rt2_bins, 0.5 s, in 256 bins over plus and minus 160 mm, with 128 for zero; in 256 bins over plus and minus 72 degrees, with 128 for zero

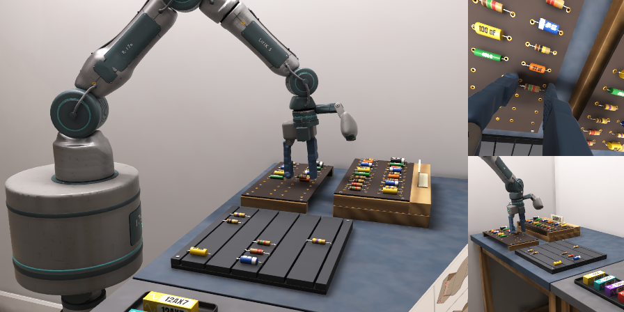R 637 -17 42, 11 -5 -99, 91 -39 13, 49. Camera 392 -1283 394, 3 97 -23, 100 -3 -1

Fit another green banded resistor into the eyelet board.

0 128 127 127 128 128 128 132
